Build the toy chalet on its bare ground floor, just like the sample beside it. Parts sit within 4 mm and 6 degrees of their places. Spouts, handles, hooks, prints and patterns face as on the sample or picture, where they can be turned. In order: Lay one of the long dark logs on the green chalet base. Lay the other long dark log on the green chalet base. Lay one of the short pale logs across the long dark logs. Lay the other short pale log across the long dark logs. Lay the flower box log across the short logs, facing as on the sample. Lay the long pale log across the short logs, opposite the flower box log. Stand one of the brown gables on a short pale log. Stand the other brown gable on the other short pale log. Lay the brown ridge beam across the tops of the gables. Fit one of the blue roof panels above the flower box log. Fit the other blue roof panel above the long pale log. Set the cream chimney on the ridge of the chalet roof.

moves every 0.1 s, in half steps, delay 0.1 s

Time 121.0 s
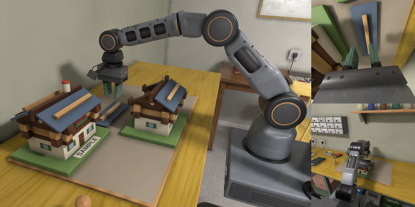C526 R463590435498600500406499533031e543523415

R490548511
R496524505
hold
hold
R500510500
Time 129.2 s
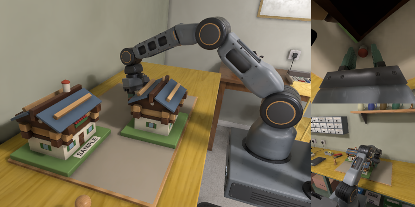C526 R487605458517596479423499436042e548524430

R500500500500500500460
hold
hold
hold
hold
hold
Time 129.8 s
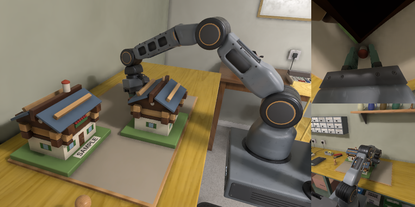C526 R487605458517596479423499436023e548524430

hold
hold
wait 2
R498478501
R498454501
R498424501
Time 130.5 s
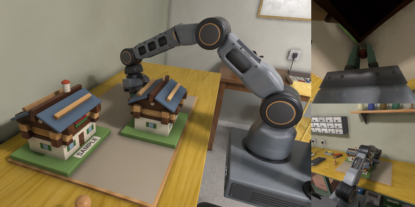C526 R487602458517596479423499436022e549523430

R502400499
R508386490
R516382480499498498500
R528390463
R542400447
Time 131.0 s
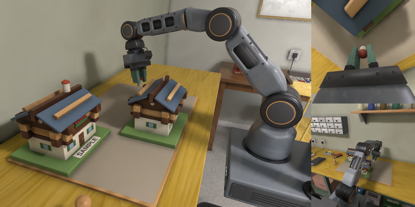C526 R490573455517596479423499436022e557513424

R557422429500500500500
R565442420
R565460420
R557476429
R539500450
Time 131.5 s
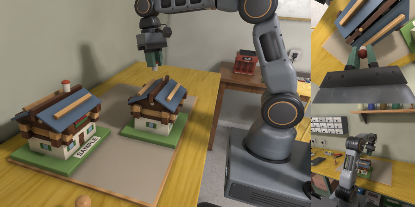C526 R505555435517596479424499436022e576499411

R522516471
R508516487
hold
hold
hold
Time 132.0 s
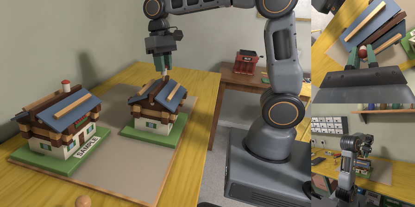C526 R510557429517596479424499436022e579498409

R500504500
R502508499
R502510499
R500512500
R500514500
R500512500
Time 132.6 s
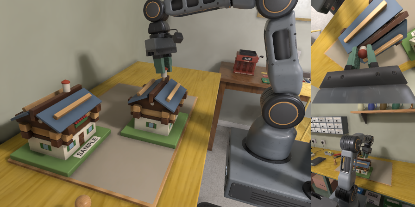C526 R510560429517596479424499436022e579498409

R500512500
R500512500
R500508500
R501506502
hold
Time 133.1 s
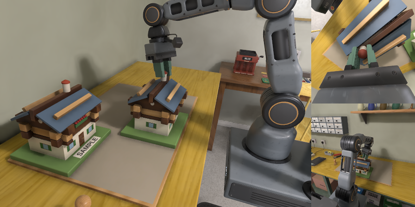C526 R510562429517596479424499436022e579498409

hold
hold
R500502500500500500516
hold
hold
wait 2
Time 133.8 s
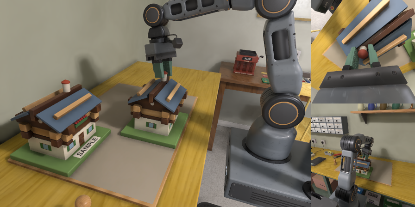C526 R510563429517596479424499436037e579498409

hold
R497490502
R494472506
R507450503500500500540
R528428491500500500540
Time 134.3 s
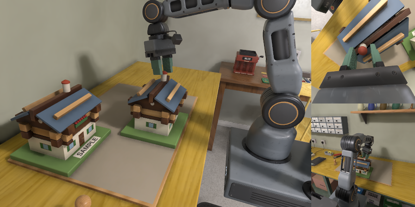C526 R510557429517596479424499435038e580498409

R552426480500500500540
R567440475500498500540
R566458476500500500540
R548474483500500500540
R529486490499500498539
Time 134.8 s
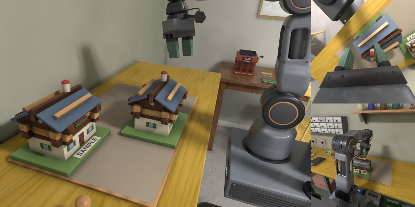C526 R525542424516596479424499435064e596494402

hold
hold
hold
hold
hold
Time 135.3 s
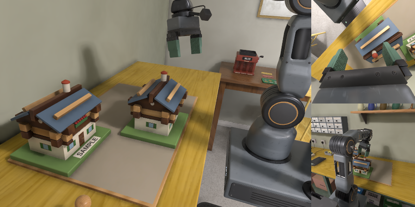C526 R526542423517596479424499435094e597494402

hold
hold
hold
hold
hold
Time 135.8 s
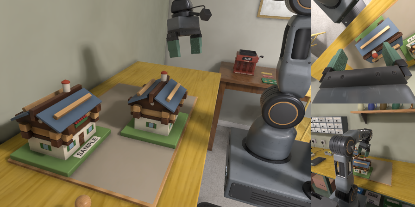C526 R526542423517596479424499435094e597494402

hold
hold
hold
hold
hold
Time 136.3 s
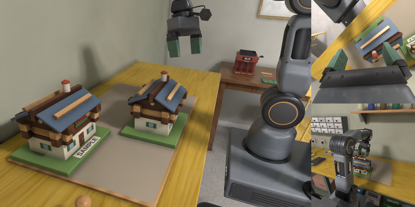C526 R526542423517596479424499435094e597494402

done
